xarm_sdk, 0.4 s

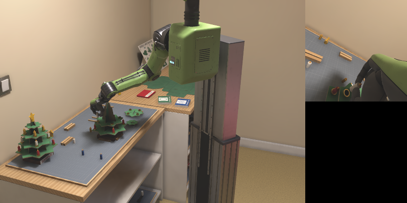R 331 -477 153, -8 -11 -99, 32 -95 8, 1, tips 17 34 106, 19 57 108, 7 45 64, -11 43 57. Base. Camera 904 1184 949, -45 -81 -38, -87 49 -1
arm.set_servo_cartesian([331.3, -476.9, 153.0, 175.7, 6.5, 17.9])
arm.set_gripper_position(13)
arm.move_thumb(17.3, 34.2, 105.9)
arm.move_index(18.5, 56.5, 107.6)
arm.move_middle(6.8, 44.9, 64.1)
arm.move_ring(-10.6, 42.7, 57.0)
base.move(0.0, 0.0, 0.0)

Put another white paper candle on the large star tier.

arm.set_servo_cartesian([331.4, -479.2, 136.2, 177.0, 6.9, 20.7])
arm.set_gripper_position(0)
arm.move_thumb(17.2, 36.1, 104.9)
arm.move_index(19.5, 51.7, 104.9)
arm.move_middle(6.8, 44.5, 64.4)
arm.move_ring(-10.6, 42.8, 57.1)
